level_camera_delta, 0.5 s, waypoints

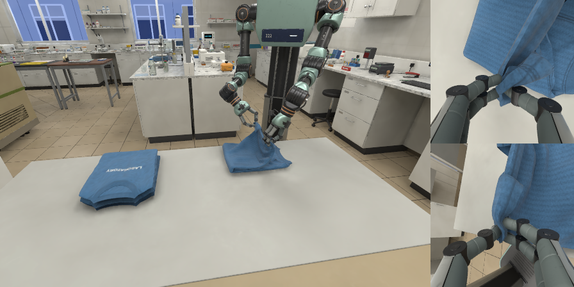R 214 467 1069, 64 68 -35, -77 59 -26, 0, tips 0 -9 143, 12 8 145, -12 7 144. L 246 466 852, -38 93 -2, 82 34 46, 0, tips 0 9 143, 12 -8 145, -12 -10 145. Base. Camera 1412, -1 48 88, 100 1 0

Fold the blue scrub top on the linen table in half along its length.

R485473498497503507500t500517490i500486494m500488495 L484472498505504508499t500484492i500513493m500514493 B500500500
